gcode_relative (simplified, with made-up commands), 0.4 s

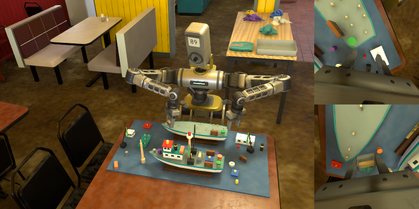R 357 -141 142, 10 -14 -98, 80 59 0, 47. L 310 237 143, -7 -8 -99, -70 71 0, 55. Base. Camera 1723 229 1212, -80 -26 -55, -27 96 -6

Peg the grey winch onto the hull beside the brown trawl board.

T1 G91 G1 X-22.4 Y88.0 Z2.9 A-0.2 B0.2 C-16.1 S37.1
T2 G91 G1 X-8.9 Y37.1 Z-14.7 A-3.7 B3.7 C14.7 S55.0
